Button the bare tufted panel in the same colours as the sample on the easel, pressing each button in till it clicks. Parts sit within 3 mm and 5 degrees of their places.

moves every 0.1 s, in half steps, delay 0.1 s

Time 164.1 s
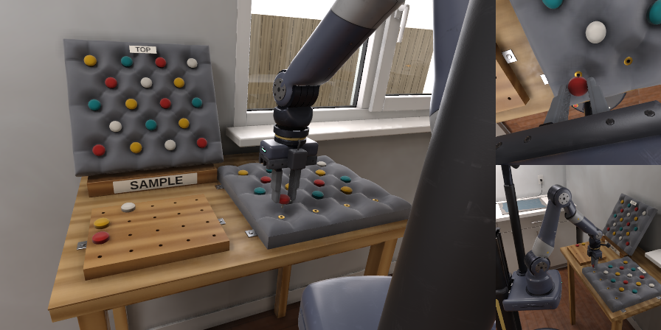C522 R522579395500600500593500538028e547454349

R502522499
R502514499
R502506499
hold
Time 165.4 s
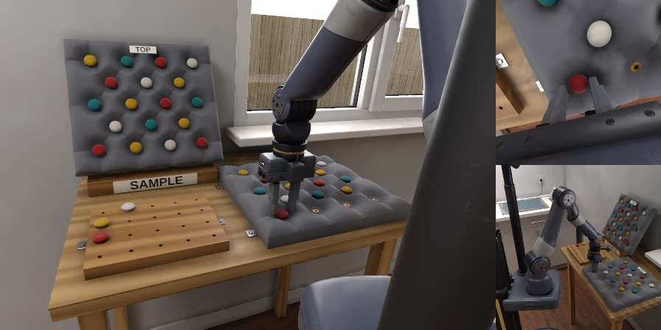C522 R522584395500600500593500538030e545456352

R502498499
hold
hold
hold
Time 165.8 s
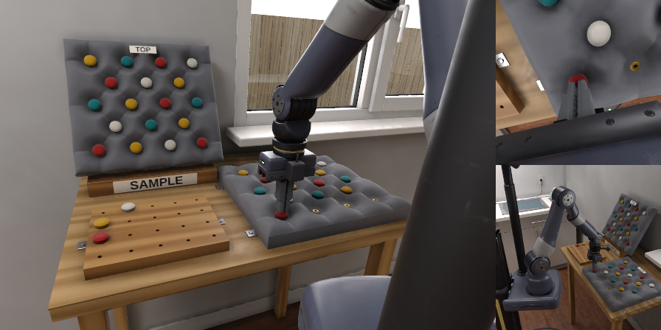C522 R522584395500600500593500538000e545456352

R502504499
R502510499
R502514499
R502512499
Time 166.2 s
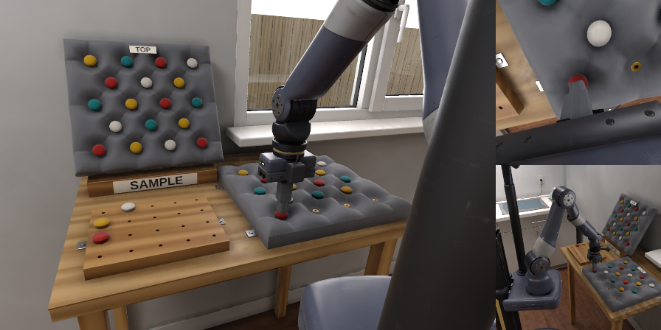C522 R522585395500600500593500538000e545456353

R502512499
hold
R502514499
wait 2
R502492499
R499474498500500500540
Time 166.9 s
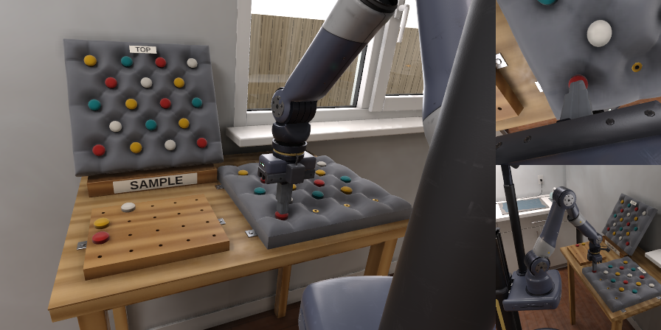C522 R522585395500600500593500538000e545456353

R480466497501500502540
R458472494500500500540
R433482491500500500500
R416490486
